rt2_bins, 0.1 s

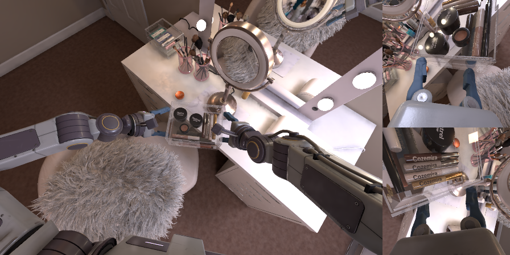R 418 -70 933, 52 40 -76, 81 5 59, 72. L 403 132 933, 47 -66 -59, -81 -5 -58, 72. Base. Camera 215 10 1412, 36 6 -93, 17 -98 0

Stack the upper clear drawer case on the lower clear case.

0 128 128 128 128 128 128 0 128 128 128 128 128 128 0 129 130 128
